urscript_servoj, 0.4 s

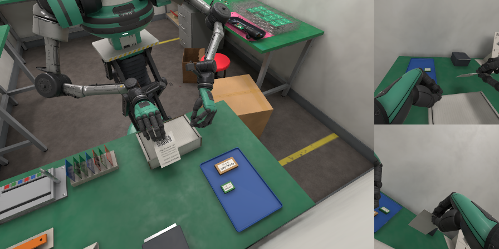R joints 18 34 -47 111 -45 -59 79, 546 -136 187, 72 -11 -68, 68 -8 73, 0, tips 15 42 124, 20 53 126, 4 54 125, -12 48 121, -28 51 109. L joints 54 40 -75 95 42 -31 80, 540 5 146, 1 -67 -74, -100 -1 -1, 0, tips 13 -41 124, 22 -49 125, 4 -51 125, -12 -59 121, -28 -53 109. Torso joints 353. Base. Camera 903 -268 692, -53 35 -77, 58 81 -3
servoj([0.3189, 0.5914, -0.8283, 1.9346, -0.7851, -1.0348, 1.3841]) # right
rq_move(255) # right
set_thumb([0.015, 0.042, 0.124]) # right
set_index([0.020, 0.053, 0.126]) # right
set_middle([0.004, 0.054, 0.125]) # right
set_ring([-0.012, 0.048, 0.121]) # right
set_little([-0.028, 0.051, 0.109]) # right
servoj([0.9504, 0.7002, -1.3019, 1.6579, 0.7303, -0.5380, 1.3966]) # left
rq_move(255) # left
set_thumb([0.013, -0.041, 0.124]) # left
set_index([0.022, -0.049, 0.125]) # left
set_middle([0.004, -0.051, 0.125]) # left
set_ring([-0.012, -0.059, 0.121]) # left
set_little([-0.028, -0.053, 0.109]) # left
set_torso([0.353])
set_base([0.000, 0.000, 0.0000])

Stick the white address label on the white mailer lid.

servoj([0.2123, 0.5302, -0.9585, 2.0033, -0.9905, -1.1650, 1.4293]) # right
set_thumb([0.016, 0.052, 0.120]) # right
set_index([0.020, 0.044, 0.122]) # right
set_middle([0.004, 0.051, 0.124]) # right
set_ring([-0.012, 0.047, 0.120]) # right
set_thumb([0.014, -0.044, 0.123]) # left
set_index([0.022, -0.051, 0.125]) # left
set_middle([0.004, -0.050, 0.124]) # left
set_ring([-0.012, -0.059, 0.122]) # left
set_little([-0.027, -0.053, 0.109]) # left
